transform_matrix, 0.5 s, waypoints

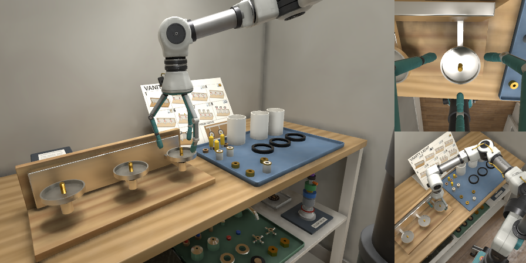R 520 -86 132, 0 -1 -100, -62 -78 0, 100, tips 0 -56 199, 49 28 199, -49 28 199. Base. Camera 36 349 369, 66 -69 -30, -73 -68 -3
matrix: 0.782 -0.623 -0.001 0.520 -0.623 -0.782 -0.005 -0.086 0.003 0.005 -1.000 0.132; gripper: 0.100; thumb: 0.000 -0.056 0.199; index: 0.049 0.028 0.199; middle: -0.049 0.028 0.199
base: 0.000 0.000 0.000

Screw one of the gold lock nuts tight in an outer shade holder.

matrix: 0.782 -0.624 -0.003 0.520 -0.624 -0.782 -0.007 -0.087 0.002 0.008 -1.000 0.155; index: 0.049 0.029 0.199; middle: -0.050 0.028 0.199
